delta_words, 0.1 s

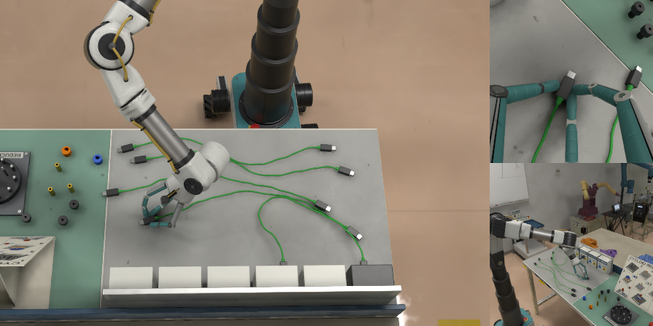R -175 1741 626, -55 82 -18, -31 0 95, 12, tips 0 -26 199, 7 2 200, -3 2 200. Base. Camera 1753, 4 91 41, 100 -4 0

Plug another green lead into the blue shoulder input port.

R up 5 close 1t500514496i479490490m519489491 B500500500
